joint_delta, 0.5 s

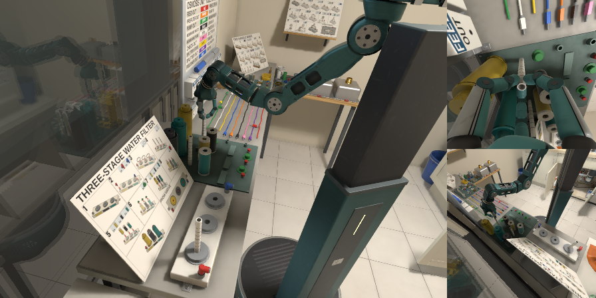R joints -47 33 77 -18 -74 -153, 472 366 134, 0 0 -100, -95 -32 0, 8, tips 0 -12 150, 11 6 150, -11 6 150. Torso joints 789. Base. Camera -564 664 697, 77 -30 -56, -31 -95 9

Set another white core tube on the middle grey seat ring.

R487531616511359457539t500536469i458476450m542476450 B500500500
